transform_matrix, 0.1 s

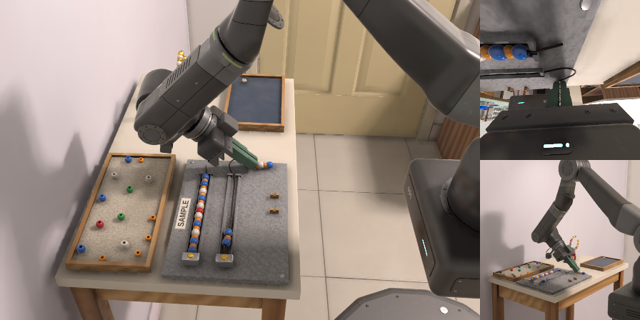R 475 -130 20, -70 -9 -71, 12 -99 1, 2. Base. Camera 443 575 637, 6 -75 -66, -100 -7 0
matrix: 0.702 0.119 -0.702 0.475 0.081 -0.993 -0.088 -0.130 -0.708 0.005 -0.707 0.020; gripper: 0.002
base: 0.000 0.000 0.000

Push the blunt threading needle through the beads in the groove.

matrix: 0.701 0.121 -0.703 0.474 0.081 -0.993 -0.089 -0.130 -0.708 0.005 -0.706 0.020; gripper: 0.005
